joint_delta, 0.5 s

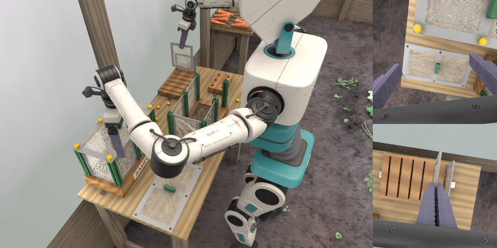R joints 107 38 -117 57 -72 69 10, 657 -355 236, 26 3 -96, 10 -100 -1, 3. L joints 109 67 -93 94 -81 104 -127, 450 400 308, 0 0 -100, 42 -91 0, 128. Torso joints 382. Base. Camera -82 867 1025, 37 -61 -70, -87 -48 -4

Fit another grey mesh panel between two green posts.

R630485543485533669433497 L500500500501500500500500
